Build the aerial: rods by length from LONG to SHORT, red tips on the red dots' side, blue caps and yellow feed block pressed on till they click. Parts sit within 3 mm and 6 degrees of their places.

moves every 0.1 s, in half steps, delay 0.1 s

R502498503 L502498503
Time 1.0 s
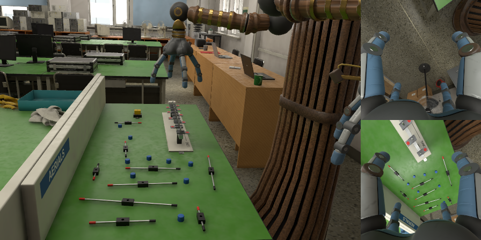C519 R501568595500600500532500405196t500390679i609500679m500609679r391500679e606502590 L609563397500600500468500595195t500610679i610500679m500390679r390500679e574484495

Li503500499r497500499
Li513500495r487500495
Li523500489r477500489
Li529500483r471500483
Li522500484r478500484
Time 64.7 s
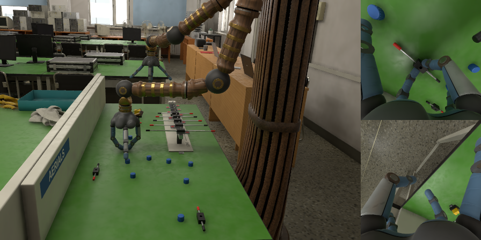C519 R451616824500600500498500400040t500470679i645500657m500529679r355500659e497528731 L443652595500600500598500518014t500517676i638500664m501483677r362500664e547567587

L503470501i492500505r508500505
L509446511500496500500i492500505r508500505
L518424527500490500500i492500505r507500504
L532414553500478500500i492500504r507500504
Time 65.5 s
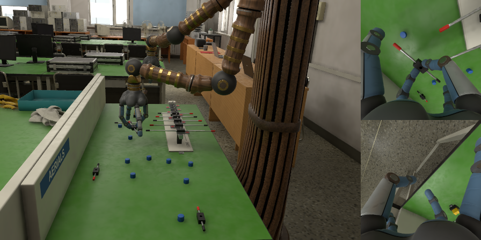C519 R451616824500600500498500400040t500470679i645500657m500529679r355500659e497528731 L453629612499600500590501543014t500516676i619500675m500483677r380500675e555569588

L565464610501444497500
L566472612501444497500
L565476615502444499500
L567482614502444499500
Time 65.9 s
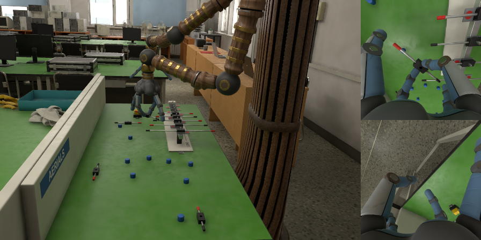C519 R451616824500600500498500400040t500470679i645500657m500529679r355500659e497528731 L465621633499600499568501573014t500516676i616500677m500483677r384500676e559569590

L567486614502446499500
L567490614502446499500
L567492614502446499500
L566496612503448501500
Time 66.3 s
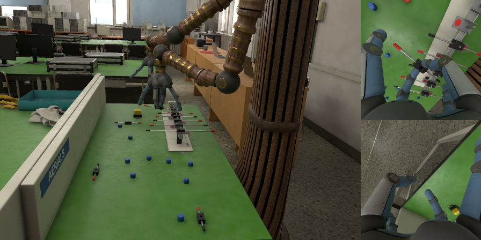C519 R451616824500600500498500400040t500470679i645500657m500529679r355500659e497528731 L480617661499600499527502596014t500516676i616500677m500483677r384500676e559568595

L564502609503454501500
L556506595504468500500
L547510579503480498500
L534514556502490499500
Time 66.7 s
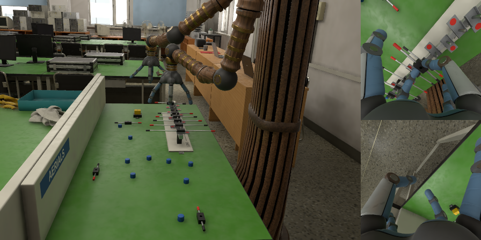C519 R451616824500600500498500400040t500470679i645500657m500529679r355500659e497528731 L494618685499600499494501600014t500516676i616500677m500483677r384500676e557567604

L523516537502496499500
L513516518
L505514504
L502510496
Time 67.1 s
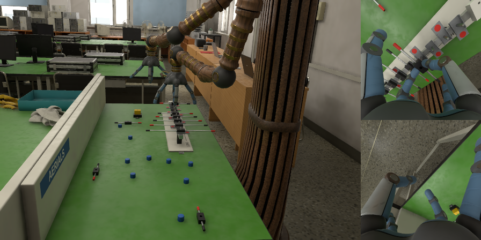C519 R451616824500600500498500400040t500470679i645500657m500529679r355500659e497528731 L499622695500600499489501599014t500516676i616500677m500483677r384500676e556565608

hold
L501500497
hold
hold
hold
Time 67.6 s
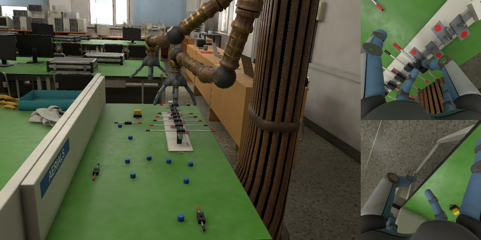C519 R451616824500600500498500400040t500470679i645500657m500529679r355500659e497528731 L499623694500600500489500599014t500516676i616500677m500483677r384500676e557566608

L502504499501500502500
L500510500
L500512500
L502510499
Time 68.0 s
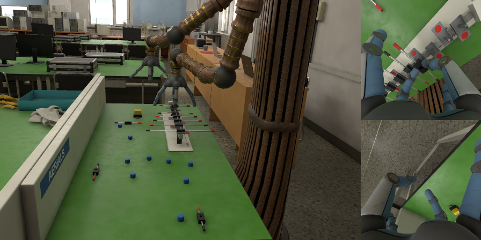C519 R451616824500600500498500400040t500470679i645500657m500529679r355500659e497528731 L499625695499600500489500599014t500516676i616500677m500483677r384500676e557566608

L503510498
L503508498
hold
hold
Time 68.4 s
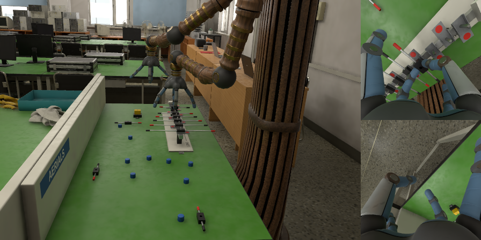C519 R451616824500600500498500400040t500470679i645500657m500529679r355500659e497528731 L499627695499600500489500599014t500516676i616500677m500483677r384500676e557566608

hold
Rt500501500m500499500 L501512497t500480487m500530480
L501524497t500499500m500501500
L502522496t500501500m500499500
L502514499t500501499m500499499
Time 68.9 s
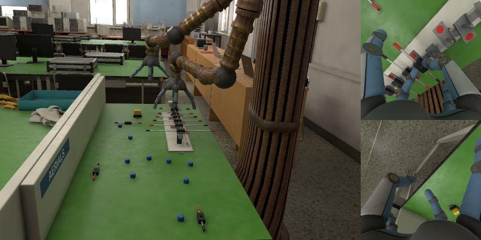C519 R451616824500600500498500400038t500471679i645500657m500529679r355500659e497528731 L499630695499600500489500599016t500517677i616500677m501482677r384500676e557566608

Lt500501499m500499499
L502498499t500502499m500499499
R502486496 L502484496t500503500m500498500
R502478495 L502472496t500502500
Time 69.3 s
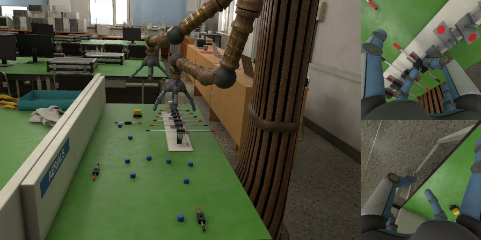C519 R451616824500600500498500400038t500471679i645500657m500528679r355500659e497528731 L499632695499600500489500599021t500520677i616500677m501479677r384500676e557566607

R492478477 L500464491t500502501i510500495m500497501r490500495
R482484455 L494462481t500503501i517500491m500497501r484500491
R467492425e488502450 L480462452t500504501i517500490m500497501r483500490
R456500401500498500500e489506432 L467466422t500503501i516500489m500497501r485500490
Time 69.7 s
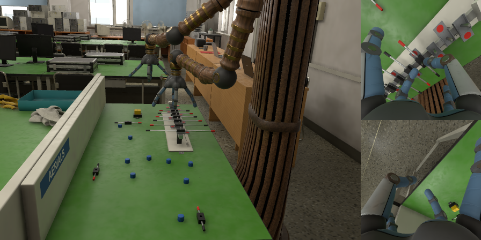C519 R449613821499600500498500400038t500471679i645500657m500528679r355500659e496529726 L498626694499600500489500599026t500523677i621500675m501477677r379500674e557566607

R451508381e496514424 L458470397t500502501i514500490r489500492
R455514372499496498500e503518420 L450472383i510500492r491500494
R458516370499494498500e508516420 L449474377i506500495r494500495
R461518370500494500500e511516422 L446478376r496500497
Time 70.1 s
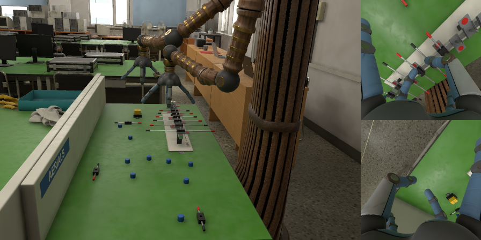C519 R438615795500600500500500400038t500471679i646500657m500528679r355500659e495532708 L489618673499600501489499599033t500526678i643500660m501474678r358500661e560568598

R467522369498496501500e517516424 L446482376
R472522369497496499500e520512426 L446486376r496500496
R478524368499494498500e524514429 L450490383r498500498
R481526366500494500500e530514430 L454496395r498500498
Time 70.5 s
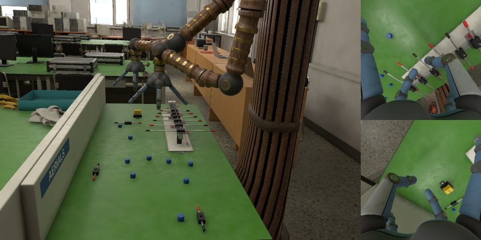C519 R430619767500600500504500400038t500471679i646500657m500528679r355500659e500537689 L476614646500600501489499599033t500527679i646500658m501474678r355500659e562570590

R488526365498494501500e533514433 L462502413
R495528365e535512436 L473506432
R499530368499496498500e536512438 L484512456
R503532367499494498500e537510444 L492512477r497500497
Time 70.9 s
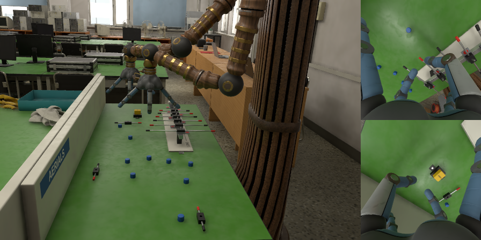C519 R427625741500600500507500400038t500471679i646500657m500528679r355500659e508541673 L468614628500600501489499599033t500527679i646500658m501474678r356500660e562569588

R508536369498494501500e541510447 L498506492
R512538371498494501500e541508451
R515542381e537508460
R518544393e532508471
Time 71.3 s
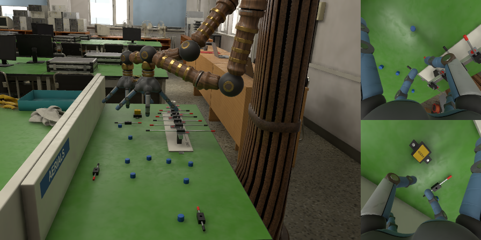C519 R427633712500600500511500401038t500471679i646500657m500528679r355500659e518543660 L466616623500600500489500599033t500527679i646500658m501474678r356500660e562570587

R516544419499498498500e521506481
R512542445e509504492
R508534473e500502504
R502522492498500501500e494500510
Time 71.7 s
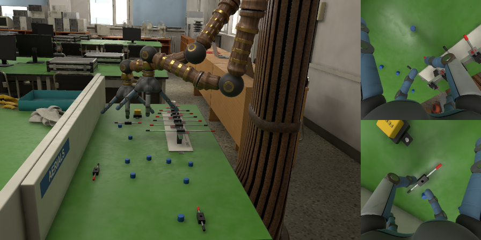C519 R430644690501600501513501401038t500471679i646500657m500528679r355500659e525545655 L467616623499600500489500599033t500527679i646500658m501474678r357500660e562570587

R503510501e492498507
hold
hold
hold
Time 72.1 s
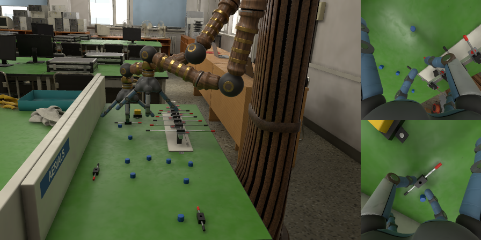C519 R431647689500600500513500401038t500471679i646500657m500528679r355500659e525546656 L466616624499600500489500599033t500527679i646500658m501474678r357500660e562570587

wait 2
R501500502 L501500502
L500500504
R501498502
hold
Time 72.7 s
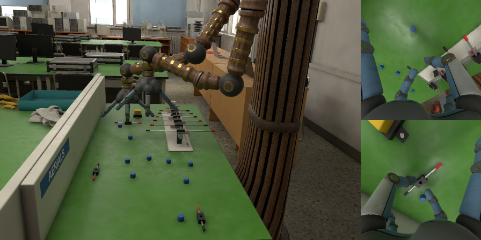C519 R430647689500600500513500401038t500471679i646500657m500528679r355500659e524546656 L466616624499600500489500599033t500527679i646500658m501474678r357500660e562570587

hold
hold
Re499504510
Re507516524
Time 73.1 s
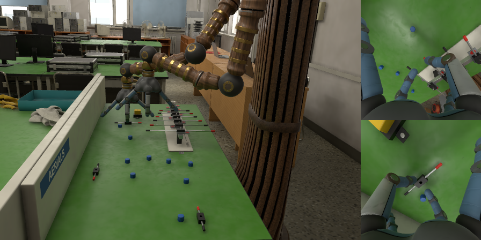C519 R430647689500600500513500401038t500471679i646500657m500528679r355500659e524546656 L466616624499600500489500599033t500527679i646500658m501474678r357500660e562570587

Re513524534
Re512524537
Re510520538
Re508518539
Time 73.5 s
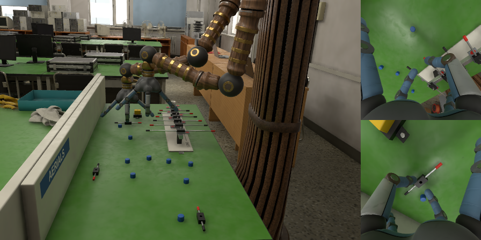C519 R430647689501600500513500401038t500471679i646500657m500528679r355500659e528550662 L466616624499600500489500599033t500527679i646500658m501474678r357500660e562570587

Re507518537
Re506516535
Re505514534 L502498499
Re503512533
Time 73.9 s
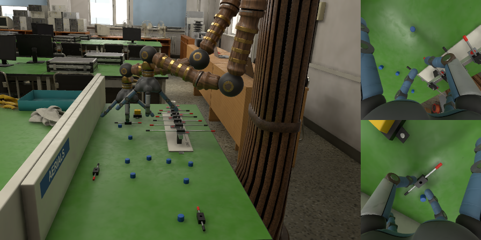C519 R430647689501600500513500401038t500471679i646500657m500528679r355500659e531555669 L466616624499600500489500599033t500527679i646500658m501474678r357500660e562570587

Re503510533
Re500508532
Re499506531
R502498499e499506531
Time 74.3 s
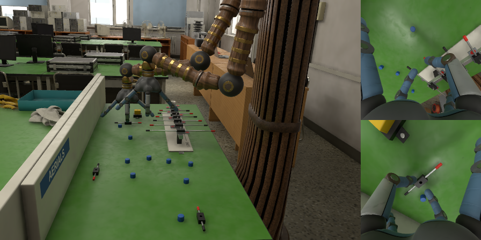C519 R430647689501600500513500401038t500471679i646500657m500528679r355500659e532558677 L466616624499600500489500599033t500527679i646500658m501474678r357500660e562570587

Re498506529
Re497504527
hold
hold
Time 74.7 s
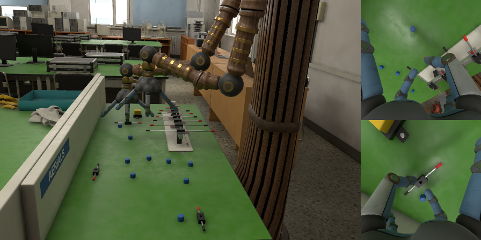C519 R430647689501600500513500401038t500471679i646500657m500528679r355500659e533559683 L466616624499600500489500599033t500527679i646500658m501474678r357500660e562570587

hold
R504516502t500503500m500497500
R506530506499502503500t500509500m500492500
R505526504t500507500m500494500
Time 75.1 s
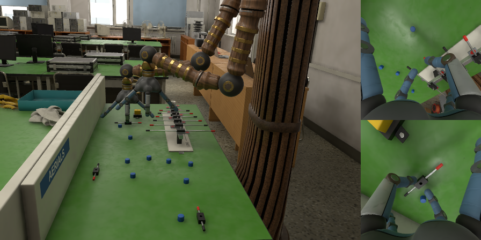C519 R431650690500600500513500401034t500473679i646500657m500527679r355500659e533559684 L466616624499600500489500599033t500527679i646500658m501474678r357500660e562570587

R503512501t500511494i498500502m500483492r501500501
Rt500502500i501500500m500498500r499500499
R503498501t500502499m500498499
Rt500517490i496500504m500476485r501500501
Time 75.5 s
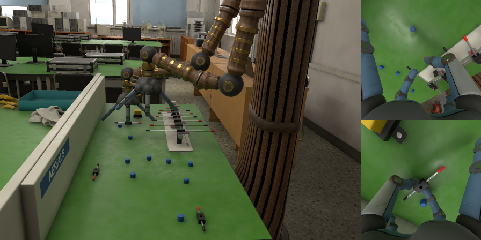C519 R431653690499600500512500401020t500480678i646500657m500520678r356500659e533560684 L466616624499600500489500599033t500527679i646500658m501474678r357500660e562570587

R503496501t500532477i493500506m500456464r505500504
R502484499t500537470i492500507m500450452r508500507
R503466501i492500506m500451453r508500507
R508436502i492500506r508500506
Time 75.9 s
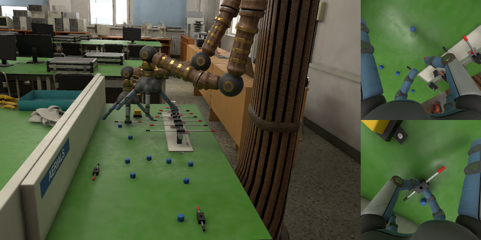C519 R431650690499600500512500401015t500484676i639500663m500518676r362500664e534560684 L466616624499600500489500599033t500527679i646500658m501474678r357500660e562570587

R517408502i492500506r507500505
R536390507i492500505m500450453
R560386517
R586398522t500535472r499500499
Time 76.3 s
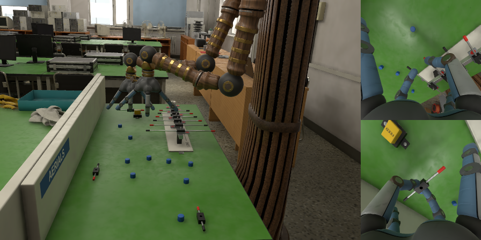C519 R436630692498600500512500401015t500484676i629500671m500518676r372500672e540563685 L466616624500600500489500599033t500527679i646500658m501474678r357500660e562570587

R607418527i495500503
R623444531i494500503
R633466535
R633486535i496500502
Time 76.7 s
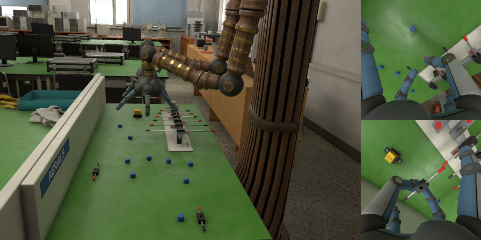C519 R460614697498600500512500401015t500484676i622500674m500518676r376500674e559569695 L466616624500600500489500599033t500527679i646500658m501474678r357500660e562570587

R630500535i496500502
R622514532
R610526527e602488571
R585532521
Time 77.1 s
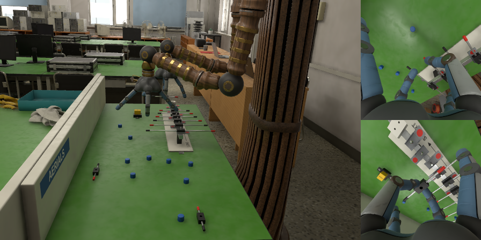C519 R486615705498600500512500401015t500484676i618500676m500518676r376500674e586570711 L466616624500600500489500599033t500527679i646500658m501474678r357500660e562570587

R562532516i498500500
R534528508
R512520500
R501512497
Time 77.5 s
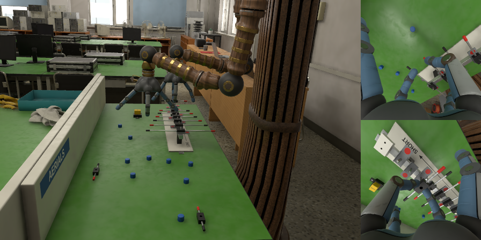C519 R497622708499600500512500401015t500484676i616500677m500518676r376500674e600567720 L466616624499600500489500599033t500527679i646500658m501474678r357500660e561570588

R502506499
hold
R503498498
hold
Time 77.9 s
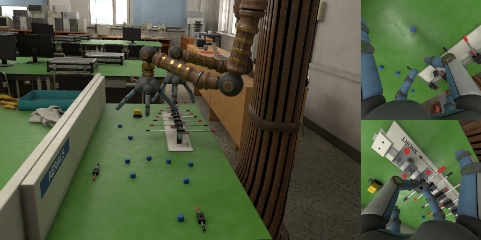C519 R497623708499600500512500401015t500484676i616500677m500518676r376500674e600567720 L466616624499600500489500599033t500527679i646500658m501474678r357500660e561570588

hold
hold
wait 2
R502498496
hold
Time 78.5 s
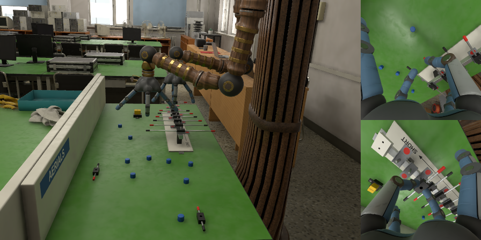C519 R497623707499600500512500401015t500484676i616500676m500518676r376500674e600567720 L466616624499600500489500599033t500527679i646500658m501474678r357500660e561570588

hold
hold
R502506499502502499500
R500514500
R500514500
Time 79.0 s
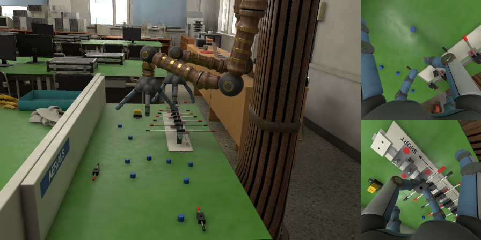C519 R497623707499600500512500401015t500484676i616500676m500518676r376500674e600567720 L466616624499600500489500599033t500527679i646500658m501474678r357500660e561570587

R502510499
R502510499
R502508499
R503504498
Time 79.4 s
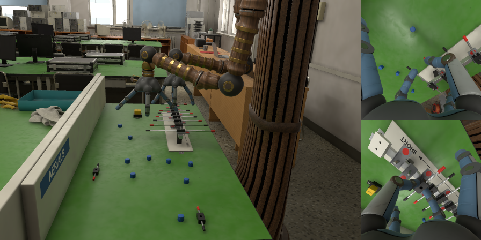C519 R497626708500600500511500401015t500484676i616500676m500518676r376500674e600567720 L466616624499600500489500599033t500527679i646500658m501474678r357500660e561570587

hold
hold
R502512499t500527480m500459466r496500498 L502488499t500502500m499497500
R502524499t500510494m500484491r499500499 L502480495
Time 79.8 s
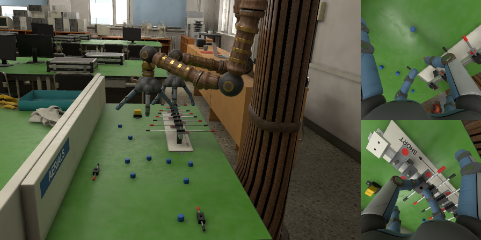C519 R497627708500600500511500401015t500484676i616500676m500518676r376500674e600567720 L466616624499600500489500599033t500527679i646500658m501474678r357500660e561570587

R502522499t500499500m500500501r501500500 L494480481
R502512499t500499500m500501500r501500501 L484486463500504500500
R501506497500500500500t500499499m500502499r504500502 L472496435500514500500
R503502498t500499499m500503499 L460508410500528500500
